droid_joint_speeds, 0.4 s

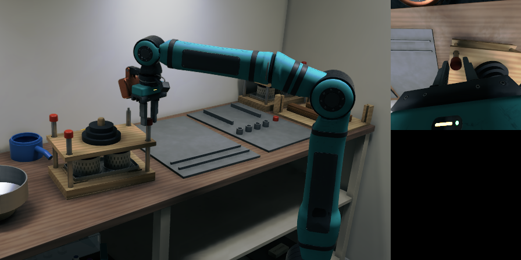R joints -51 -4 92 0 92 24, 411 434 212, 0 0 -100, -45 89 0, 33. Base. Camera -971 903 749, 85 -39 -36, -40 -92 6

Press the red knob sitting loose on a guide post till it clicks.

[0.00, 0.01, -0.07, 0.00, 0.07, 0.00, 0.69, 0.000, 0.000, 0.000]
